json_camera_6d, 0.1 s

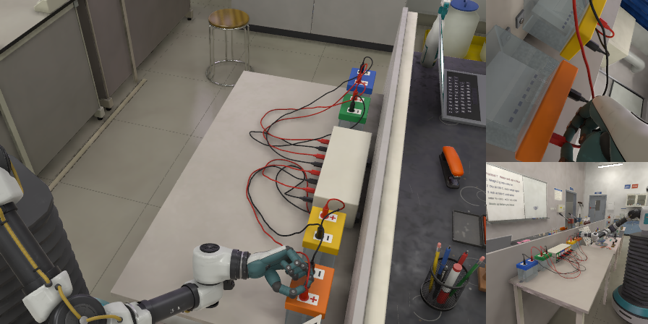R 140 267 995, 72 52 -46, 69 -59 41, 0, tips 16 36 106, 19 51 108, 7 45 64, -10 43 56, -22 41 52. Base. Camera 1019, 0 -74 -67
{"arm": {"position": [0.140, 0.267, 0.995], "rotation": [0.061, 0.617, 0.784, 0.690, -0.594, 0.414], "gripper": 0.000, "thumb": [0.016, 0.036, 0.106], "index": [0.019, 0.051, 0.108], "middle": [0.007, 0.045, 0.064], "ring": [-0.010, 0.043, 0.056], "little": [-0.022, 0.041, 0.052]}, "base": [0.000, 0.000, 0.000]}

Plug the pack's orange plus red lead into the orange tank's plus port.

{"arm": {"position": [0.140, 0.267, 0.996], "rotation": [0.061, 0.617, 0.784, 0.690, -0.594, 0.413], "gripper": 0.000, "thumb": [0.019, 0.045, 0.101], "index": [0.021, 0.044, 0.102], "middle": [0.007, 0.044, 0.064], "ring": [-0.010, 0.042, 0.057], "little": [-0.021, 0.041, 0.052]}, "base": [0.000, 0.000, 0.000]}
